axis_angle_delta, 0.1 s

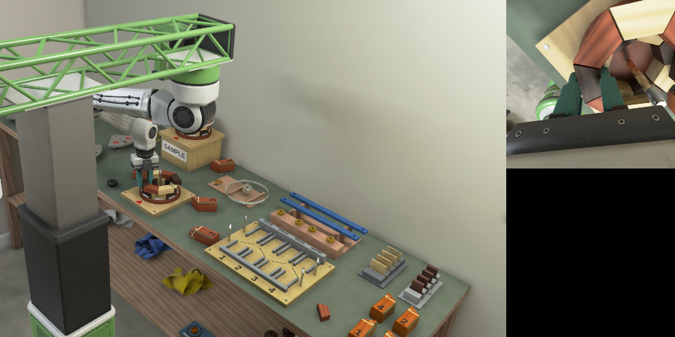R 475 387 76, 0 0 -100, 92 -39 0, 29. Base. Camera -645 -992 1126, 70 54 -48, 65 -76 10

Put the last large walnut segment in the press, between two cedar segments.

position: 0.0 0.0 0.0; gripper: 4.4
base: 0.0 0.0 0.0
